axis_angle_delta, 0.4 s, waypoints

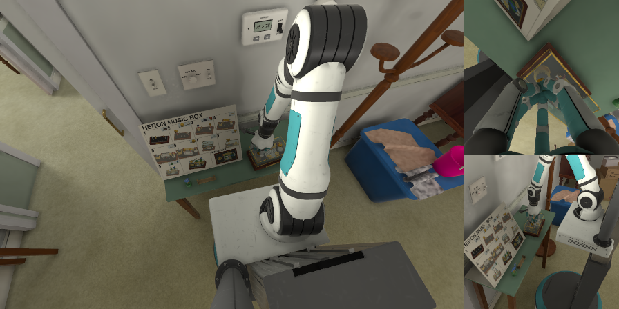R 420 -66 114, 0 1 -100, 0 -100 -1, 1, tips 0 -9 144, 9 -7 146, 8 9 142, -1 5 145, -12 4 142. Camera 5 173 915, 46 -10 -88, -21 -98 0

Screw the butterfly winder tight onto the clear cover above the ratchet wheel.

position: 0.1 0.0 0.0; rotation: -0.03 0.02 -1.00 2.4; gripper: 0.0; thumb: 0.0 0.6 -0.3; index: -1.0 0.5 -0.6; middle: -0.4 -0.6 -0.4; ring: 0.6 -0.8 -0.6; little: 0.8 0.0 -0.4
